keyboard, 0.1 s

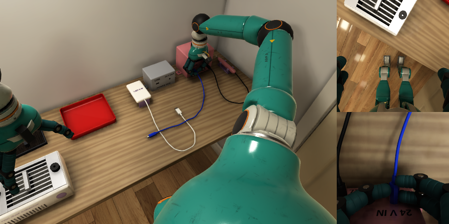R 125 688 802, 1 100 -2, -85 0 -53, 6, tips 0 -11 130, 12 11 131, -12 13 131. L -270 443 242, 0 100 0, 54 0 84, 126, tips 0 75 145, 12 -74 147, -12 -74 147. Base. Camera 1503, 0 77 64, 100 0 0

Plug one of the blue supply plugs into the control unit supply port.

R> z5 thumb 0 -2 0 index 0 2 0 middle 0 1 0
